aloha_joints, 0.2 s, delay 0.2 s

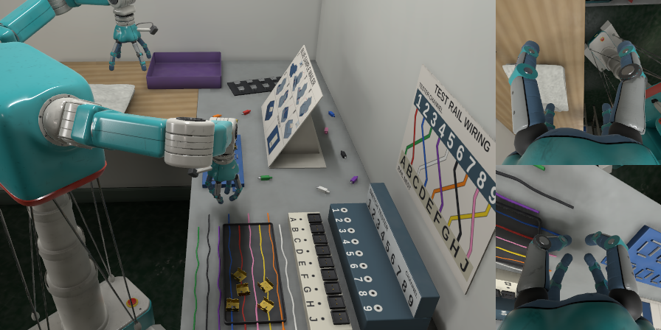R joints 57 99 -77 124 88 -64 15, 323 -443 55, 0 0 -100, 91 41 0, 31, tips 0 -22 123, 23 0 123, 0 22 123, -22 0 123. L joints 101 43 -68 99 -72 97 -11, 410 88 276, 0 0 -100, 0 -100 0, 126, tips 0 73 123, 73 0 123, 0 -73 123, -73 0 123. Torso joints 491. Base. Camera -361 -1169 870, 60 55 -58, 69 -73 2
[1.759, 0.748, -1.185, 1.727, -1.259, 1.701, -0.186, 1.00, 0.000, 0.073, 0.123, 0.073, 0.000, 0.123, 0.000, -0.073, 0.123, -0.073, 0.000, 0.123, 0.991, 1.737, -1.345, 2.167, 1.537, -1.122, 0.255, 0.25, 0.000, -0.022, 0.123, 0.023, 0.000, 0.123, 0.000, 0.022, 0.123, -0.022, 0.000, 0.123, 0.491, 0.000, 0.000, 0.000]

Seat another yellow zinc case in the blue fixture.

[1.760, 0.748, -1.185, 1.727, -1.260, 1.701, -0.186, 1.00, 0.000, 0.073, 0.123, 0.073, 0.000, 0.123, 0.000, -0.073, 0.123, -0.073, 0.000, 0.123, 0.842, 2.038, -1.429, 2.130, 1.674, -0.904, 0.035, 0.25, 0.000, -0.022, 0.122, 0.023, 0.000, 0.123, 0.000, 0.022, 0.124, -0.023, 0.000, 0.123, 0.491, 0.000, 0.000, 0.000]
